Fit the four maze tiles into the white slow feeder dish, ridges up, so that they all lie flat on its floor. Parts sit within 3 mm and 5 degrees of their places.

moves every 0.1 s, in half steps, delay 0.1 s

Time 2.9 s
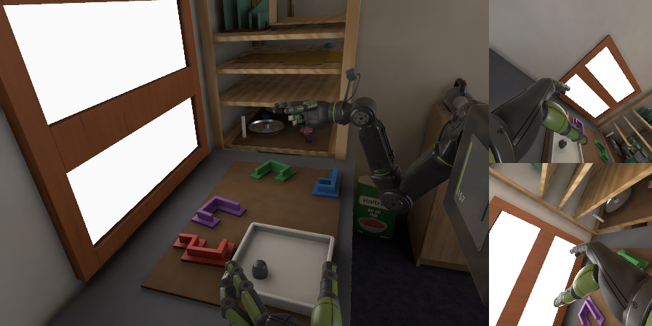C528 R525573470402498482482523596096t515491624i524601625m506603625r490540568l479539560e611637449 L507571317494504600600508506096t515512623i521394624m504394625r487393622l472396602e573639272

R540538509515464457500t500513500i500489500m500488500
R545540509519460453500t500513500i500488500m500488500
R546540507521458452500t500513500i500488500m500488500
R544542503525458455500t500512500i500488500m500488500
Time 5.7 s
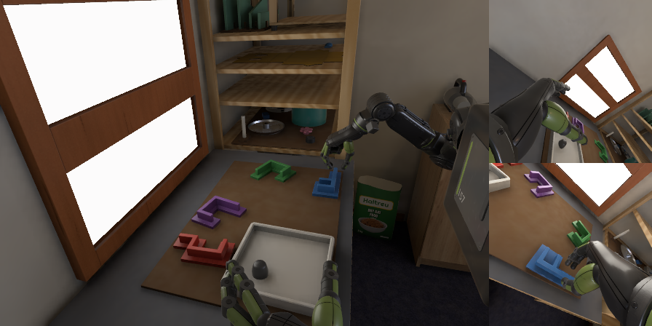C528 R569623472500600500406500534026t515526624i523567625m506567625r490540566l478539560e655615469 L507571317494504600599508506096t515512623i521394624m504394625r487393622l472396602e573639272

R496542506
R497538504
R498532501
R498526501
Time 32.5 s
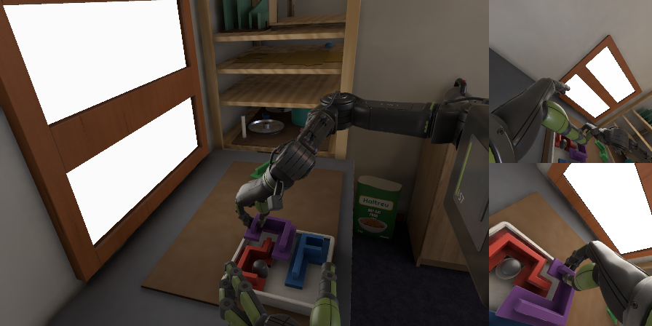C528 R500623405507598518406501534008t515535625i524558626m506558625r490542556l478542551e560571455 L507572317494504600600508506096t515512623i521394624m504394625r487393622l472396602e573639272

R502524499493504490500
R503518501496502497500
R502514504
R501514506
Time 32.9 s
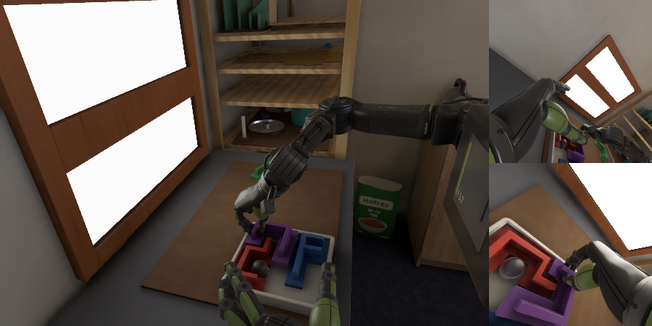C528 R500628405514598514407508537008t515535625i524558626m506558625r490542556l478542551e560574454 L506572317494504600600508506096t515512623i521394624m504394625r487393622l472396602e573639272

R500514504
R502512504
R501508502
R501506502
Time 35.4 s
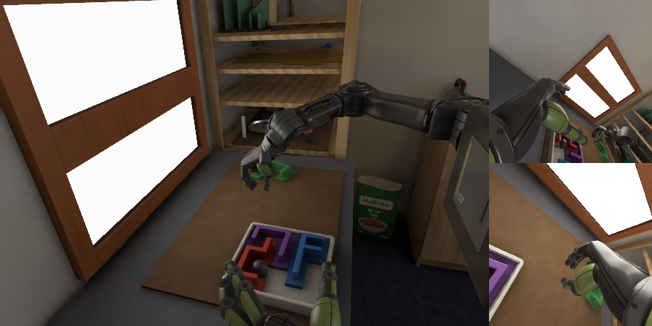C528 R505618443514598513413506549026t515526624i523568625m507567625r490540565l478539560e577569473 L507571317494504600600508506096t515512623i521394624m504394625r487393622l472396602e573639272

R519500608503512501500e554494534
R518498609503512501500
R518500609504512503500
R518498609502512504500
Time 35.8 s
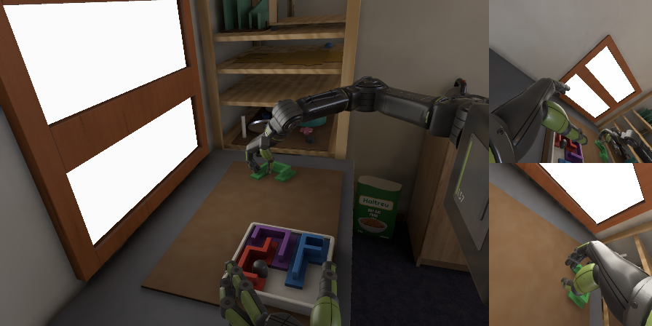C528 R509618467514598514417504556026t515526624i523568625m507567625r490540566l478539560e590569481 L507572317494504600600508506096t515512623i521394624m504394625r487393622l472396602e574638273

R518498609501512502500
R517498608503510501500e537498517
R516500601504510503500e530496512
R514502593504510503500
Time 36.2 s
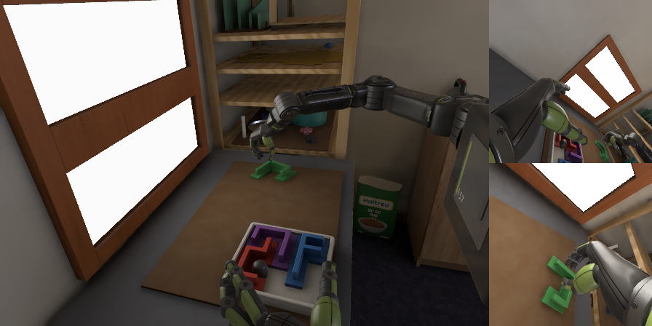C528 R512619490514598514422502563026t515526624i523568625m507567625r490540566l478539560e599569485 L507571317494504600600508506096t515512623i521394624m504394625r487393622l472396602e574638273

R512520570501508502500
R508538545
R504540522503502501500
R503530505
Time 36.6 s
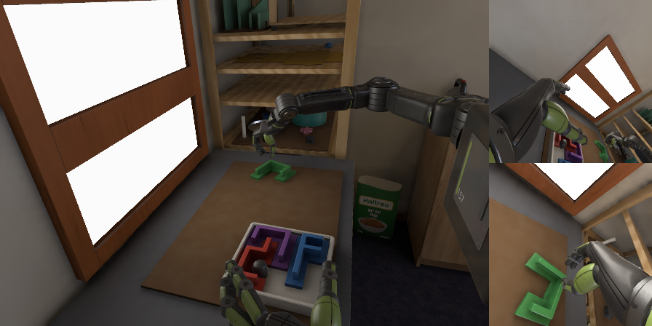C528 R514624504514598513425501566026t515526624i523568625m507567625r490540566l478539560e603571486 L507571317494504600600508506096t515512623i521394624m504394625r487393622l472396602e574638273

R501516497
R501504497500500500500
hold
hold
hold
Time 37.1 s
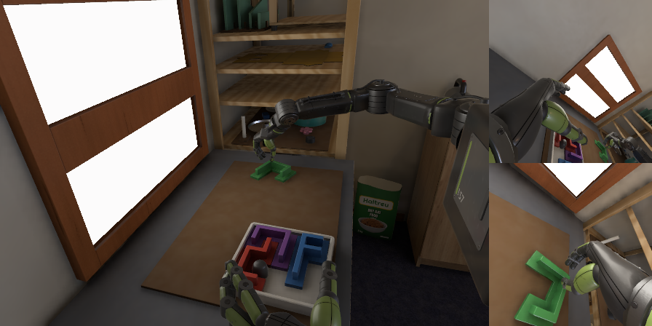C528 R514628504514598514426501567026t515526624i523568625m507567625r490540566l478539560e603573486 L507571317494504600600508506096t515512623i521394624m504394625r487393622l472396602e574638273

hold
hold
R500496496
hold
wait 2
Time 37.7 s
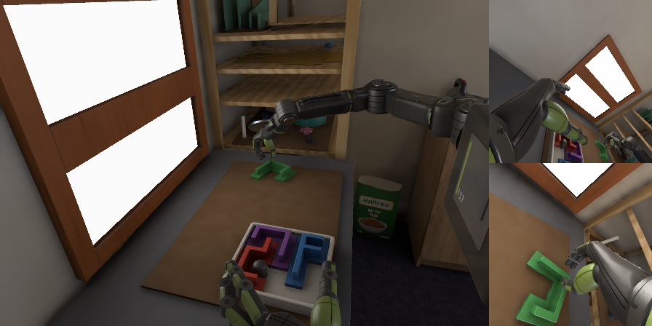C528 R514628503514598514426501567026t515526624i523568625m507567625r490540566l478539560e603573486 L507571317494504600600508506096t515512623i521394624m504394625r487393622l472396602e574638273

R500512496
R499526494
R500532496
R502526499
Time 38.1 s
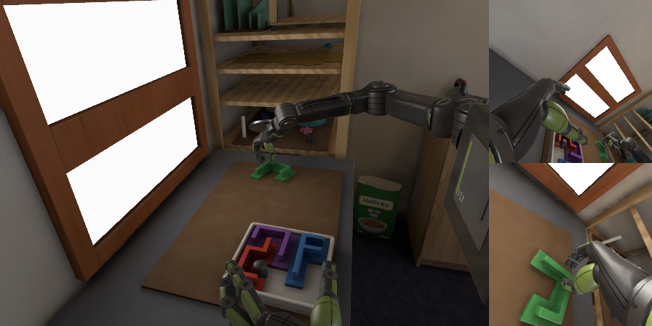C528 R514631503514598514426501567026t515526624i523568625m507567625r490540566l478539560e602574486 L507571317494504600600508506096t515512623i521394624m504394625r487393622l472396602e574638273

R502514499
hold
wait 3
Rt500505500i500496500m500495500
hold
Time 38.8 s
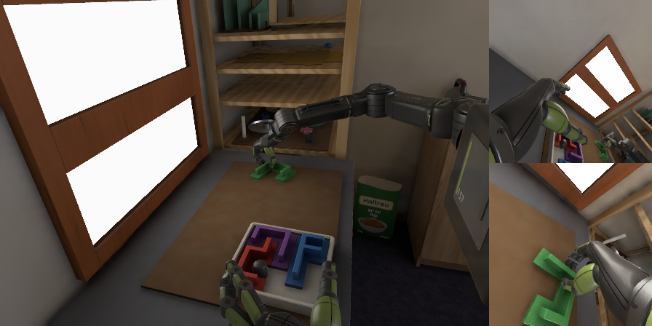C528 R514634503514598514426501567026t515526624i523568625m507567625r490540566l478539560e602575486 L507571317494504600600508506096t515512623i521394624m504394625r487393622l472396602e574638273

Ri500496500m500494500
Rt500504500i500496500m500494500
Rt500504500i500496500m500494500
Rt500504500i500496500m500494500
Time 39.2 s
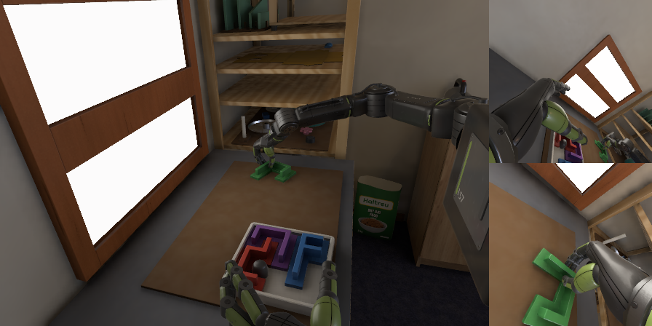C528 R514634503514598514426501567016t515531624i523563625m507560626r490540566l478539560e602575486 L507571317494504600600508506096t515512623i521394624m504394625r487393622l472396602e574638273

Rt500504500i500495500m500494499
Rt500499500i500495500m500499499
Ri500495500
hold
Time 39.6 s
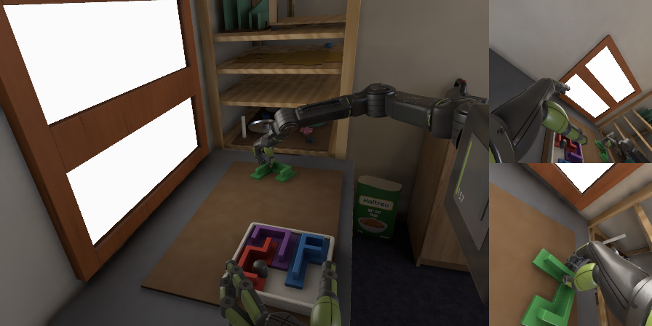C528 R514634503514598514426501567010t515533625i523558625m507557626r490540566l478539560e602575486 L507571317494504600600508506096t515512623i521394624m504394625r487393622l472396602e574638273

Rt500508498i500499499m499496499
Rt501513497i499498499m499494498r500500498l501500498
Rt501516496i499497498m499493498r500500497
Rt501514496i499495498m500493497l501500497
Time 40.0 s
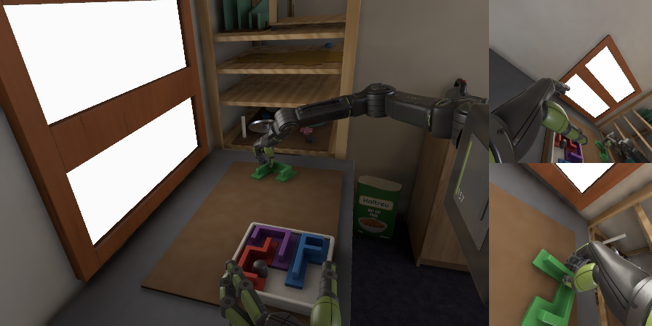C528 R514634503514598514426501567008t515533624i524557625m506556625r490540565l479539559e602575486 L507571317494504600600508506096t515512623i521394624m504394625r487393622l472396602e574638273

R502486499t501512496r500500497
R502466499r500500497l501500497
R500444496500498500500e504476503
R502428490500496500500r500500497l500500498e506468504
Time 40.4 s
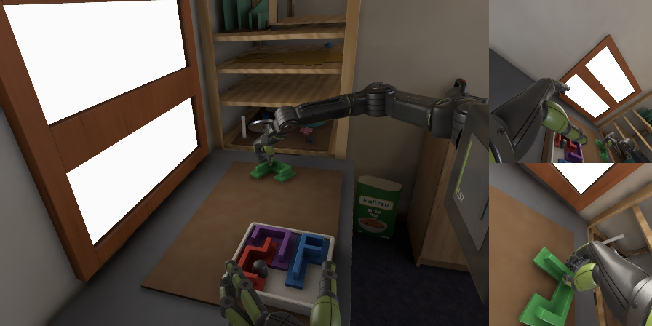C528 R514631503514598514425501567008t516534624i524557625m507556625r490540562l479539556e602574486 L507571318494504600600508506096t515512623i521394624m504394625r487393622l472396602e574638273

R504434476500484500500l500500498
R509454454500466500500
R510478429500448500500r500501498l500501498
R513490409500434500500
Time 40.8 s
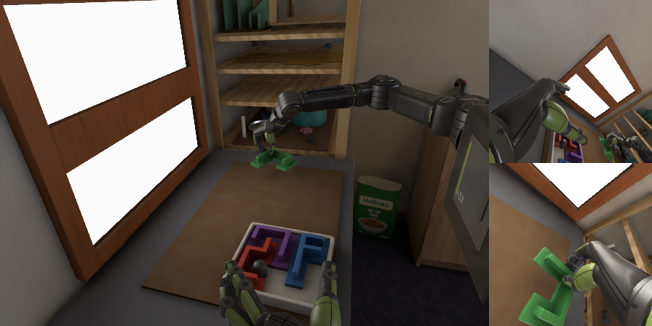C528 R514619497512598516417501556008t516534624i524557625m507556625r490540559l479539554e605569487 L507571317494504600600508505096t515512623i521394624m504394625r487393622l472396602e573639272

R515496397500426500500
R515498393500422500500r500501499l500501499
R515498393499420498500
R515498393499422498500e511496504
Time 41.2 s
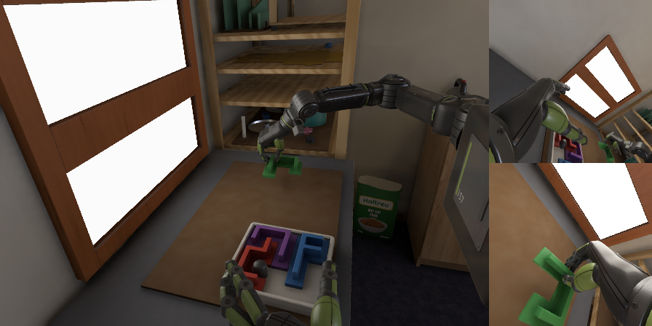C528 R517618477502598520400500507008t516534624i524557625m507556625r490541557l478540552e613570489 L507571317494504600600508505096t515512623i521394624m504394625r487393622l472396602e573639272

R515498393498422501500t499512496r500501499l500501499e500498500
R515498393498420501500e491500500
R515500395499420498500
R513498394499422498500
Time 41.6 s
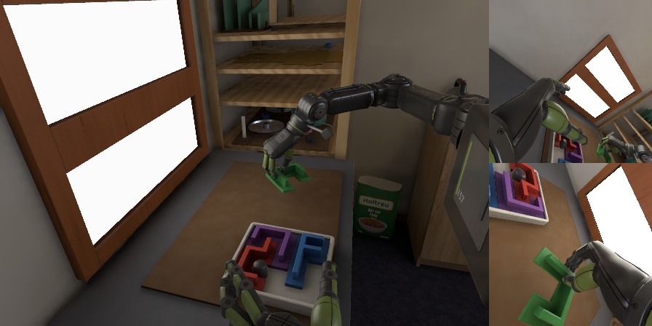C528 R519618454491598518413500451008t516533624i524557625m507556625r490542556l478542551e613570489 L507571317494504600600508505096t515512623i521394624m504394625r487393622l472396602e573639273

R513498394499422498500
R514500395499422498500
R512500396498420501500
R512498396498420501500e427508473
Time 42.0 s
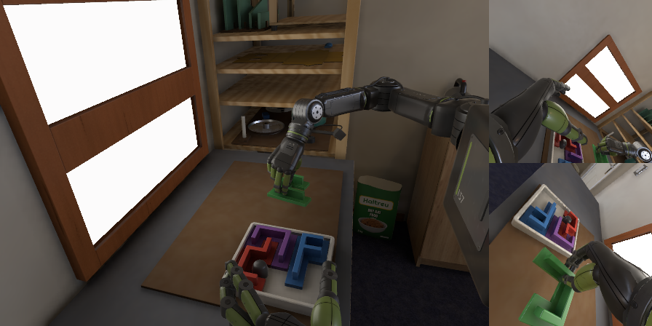C528 R522618432483598510454501411008t515533624i524557625m507556625r490542556l478542551e604572487 L507571317494504600600508506096t515512623i521394624m504394625r487393622l472396602e573639272

R512498396500422500500
R512498396502422499500
R512498396500422500500
R513498398500422500500
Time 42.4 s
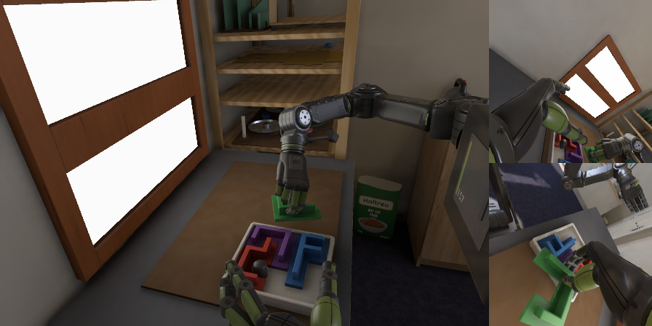C528 R524618409481598498511501401008t515533624i524557625m507556625r490542556l478542551e586574479 L507571317494504600599508506096t515512623i521394624m504394625r487393622l472396602e574639273

R513498398500422500500e405506419
R512498396500422500500e409500409
R511498399500424500500e415498399
R511496404500428500500e425500392
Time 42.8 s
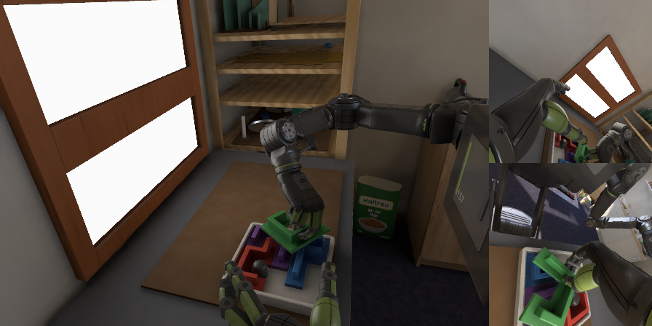C528 R527618386485598488564500423008t515533624i524557625m507556625r490542556l478542551e566576462 L507572317494504600600508506096t515512623i521394624m504394625r487393622l472396602e573639273

R510502420500438500500e443502401
R510510437500452500500e461502419
R508520461501468502500
R504524480501484502500
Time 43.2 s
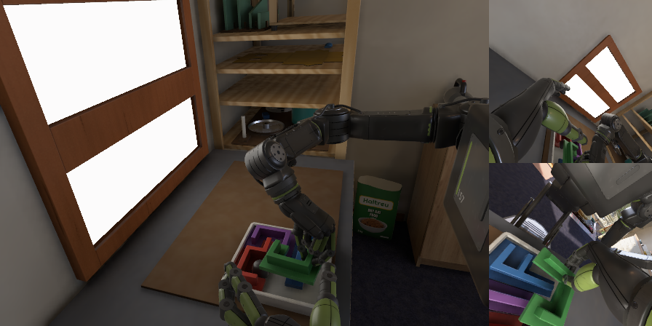C528 R529619368493598482591499460008t515533624i524557625m507556625r490542556l478542551e553576441 L506572317494504600600508506096t515512623i521394624m504394625r487393622l472396602e574638273

R502518495i499496499m499493497r499501500
hold
R503500501
R503498501
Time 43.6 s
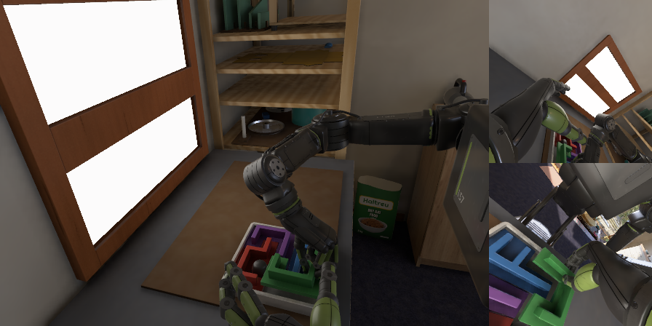C528 R529623366494598482594500466008t515533624i523557625m506555625r490543556l478542551e552578438 L507572317494504600600508506096t515512623i521394624m504394625r487393622l472396602e573639273

hold
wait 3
R504498503
hold
R504498503
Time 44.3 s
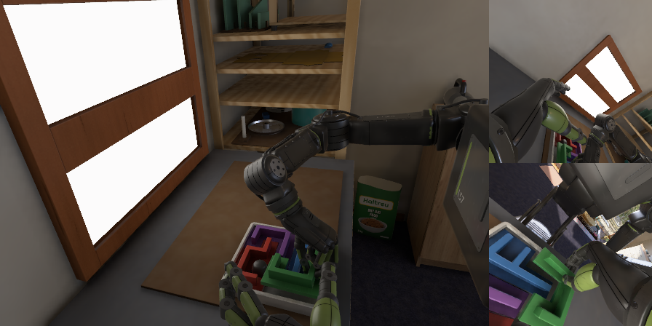C528 R529624366494598482594500466008t515533624i523557625m506555625r490543556l478542551e552578438 L507572317494504600600508506096t515512623i521394624m504394625r487393622l472396602e573639273

hold
hold
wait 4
R502506504501492506500
R503516505501486511500
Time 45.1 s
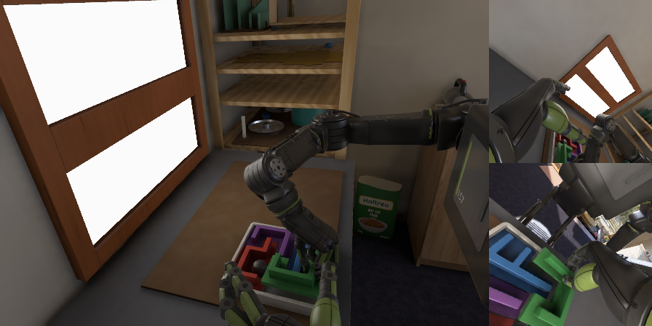C528 R529624366493598482594500467008t515533624i523557625m506555625r490543556l478542551e552578438 L507572317494504600600508506096t515512623i521394624m504394625r487393622l472396602e573639273

R504518505500490509500
R504516503500496504500t499512497m500492496
R502516499
R503514496
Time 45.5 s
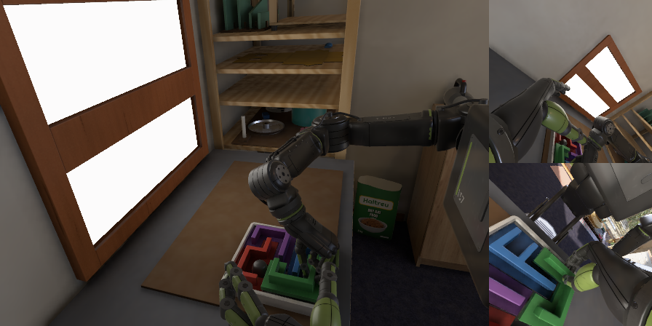C528 R529628366489598482596505473008t515533625i523557625m507555625r490543556l478542551e552579438 L507572317494504600600508506096t515512623i521394624m504394625r487393622l472396602e573639273

R504512498
R504510500
R503510501
R503508501
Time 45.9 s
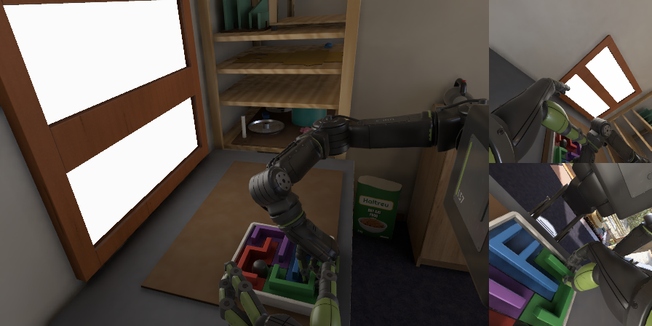C528 R529631366489598482596505473008t515533625i523556625m507555625r490543556l478542551e553581438 L507572317494504600600508506096t515512623i521394624m504394625r487393622l472396602e573639273

hold
R503500501
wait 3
Rt499506498i500498499m499497498
R503498501t500499500i500499500m500499500
Rt500498500i500502500m500502500
R501492502t500496500i500505500m501504500
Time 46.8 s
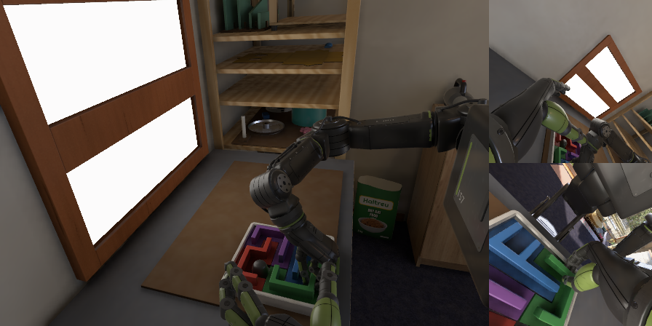C528 R530632366489598482596506473010t515531625i523556625m507555625r490543556l478542551e553582438 L507572317494504600600508506096t515512623i521394624m504394625r487393622l472396602e573639273

R501474502t500495500i500508500m500510500r500499502l500499501e498482501
R501454502t500500499i500502500m500504500r500500503l500500503e497468504
R502438513498506501500t500491499i500511500m499513500r500500504l500499504
R500430527499512503500t500491499i500512500m499512500r500499503l501498506
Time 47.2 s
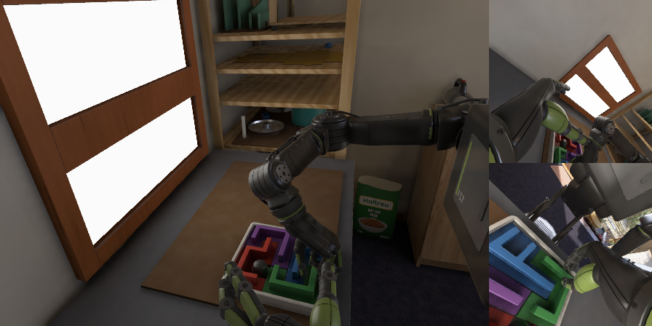C528 R529626366489598482596506472019t515528625i523562625m507562625r490542558l478541553e552578438 L507572317494504600600508506096t515512623i521394624m504394625r487393622l472396602e574638273

R498438555498526505500r500499503
R495456580499538507500t500496500r501497504l501500502
R493464595500546509500r500499504l500500502e554478594
R493466599501548511500r500499503e562474590
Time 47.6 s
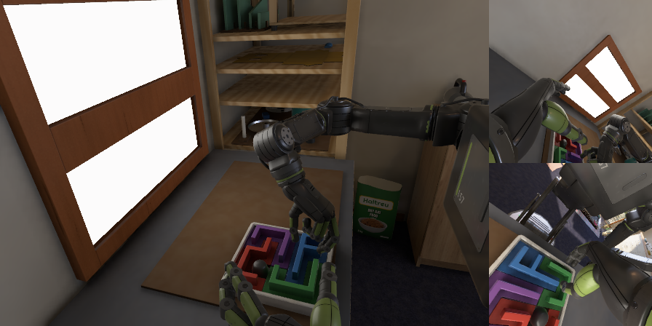C528 R528614379481597485587509452040t515519624i523574625m506574625r490540563l478540557e558573450 L507572317494504600600508505096t515512623i521394624m504394625r487393622l472396602e573639272

R493468599501548511500r500500502e568480585
R493468599501548511500l501500501e569482573
R490466598503548510500r500500501
R490468598504548509500
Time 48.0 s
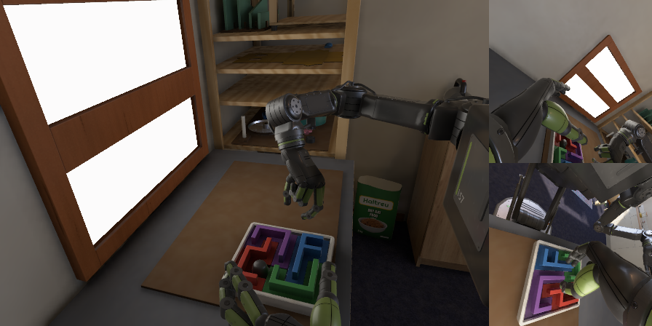C528 R525607401470595494564516425041t515519624i523574625m506574625r490540565l478540559e572568469 L507571317494504600600508506096t515512623i521394624m504394625r487393622l472396602e573639273

R490470598505548511500
R491468596505546511500l500499500
R492470584506542508500
R494476570504536505500e541480520
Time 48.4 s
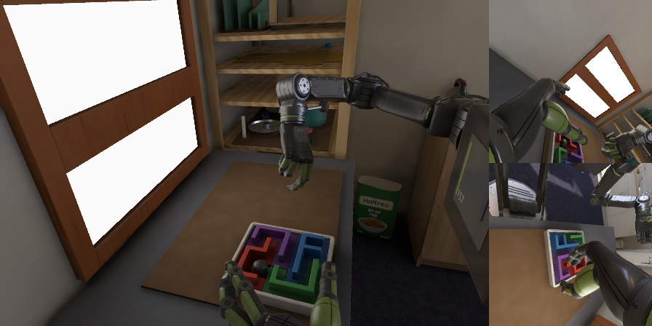C528 R522601422463593510533522408041t515519624i523574625m506574625r490540566l479539560e586566479 L507571317494504600600508505096t515512623i521394624m504394625r487393622l472396602e573639273

R495482549504524503500
R496488533504516503500
hold
R502498504
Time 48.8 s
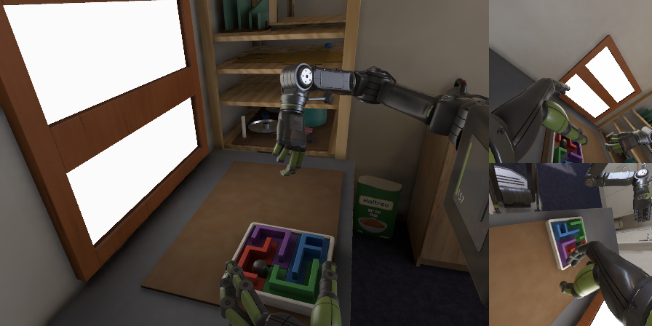C528 R521598432464591518516525405041t515519624i523574625m506574625r490540566l479539560e593563482 L507571317494504600600508506096t515512623i521394624m504394625r487393622l472396602e573639272

R502498499
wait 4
R501500497
hold
hold
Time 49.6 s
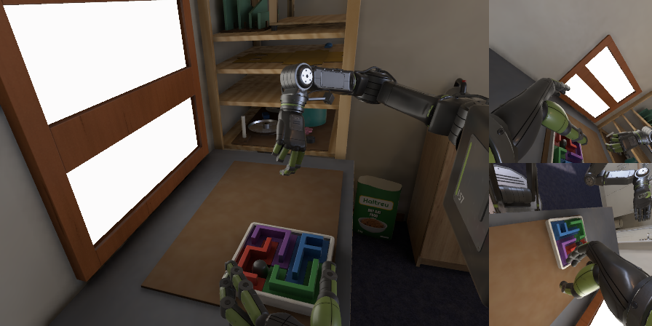C528 R521598432464591518516526405041t515519624i523574625m506574625r490540566l479539560e593563482 L507571317494504600600508506096t515512623i521394624m504394625r487393622l472396602e573639272

hold
hold
hold
hold
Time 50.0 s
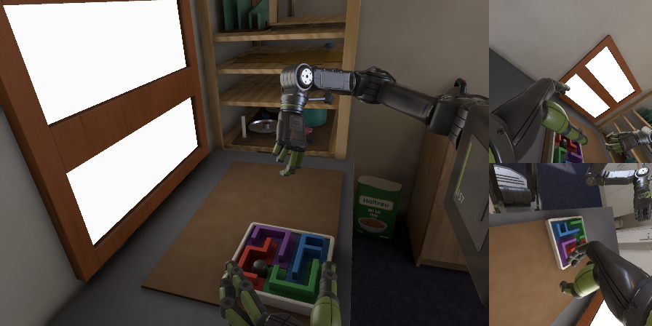C528 R521598432464591518516526405041t515519624i523574625m506574625r490540566l479539560e593563482 L507571317494504600600508506096t515512623i521394624m504394625r487393622l472396602e573639272

hold
hold
hold
hold
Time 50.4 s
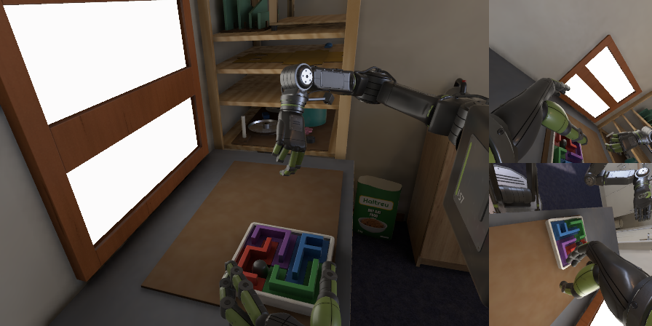C528 R521598432464591518516526405041t515519624i523574625m506574625r490540566l479539560e593563482 L507571317494504600600508506096t515512623i521394624m504394625r487393622l472396602e573639272

done
